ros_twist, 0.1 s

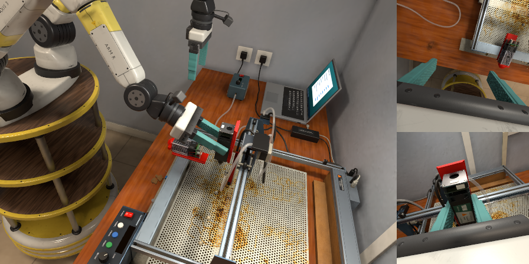R 837 -128 1013, 93 1 -37, 0 -100 -5, 37. L 670 144 1076, 0 0 -100, 0 -100 0, 110. Camera 877 -665 1500, -16 74 -65, 95 29 9

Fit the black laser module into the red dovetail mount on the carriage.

right_twist: {linear: {x: 0.033, y: 0.028, z: -0.011}, angular: {x: 0.08, y: 0.08, z: 0.02}}
right_gripper: {position: 0.000}
left_twist: {linear: {x: 0.000, y: 0.000, z: 0.000}, angular: {x: 0.00, y: 0.00, z: 0.00}}
left_gripper: {position: 0.110}
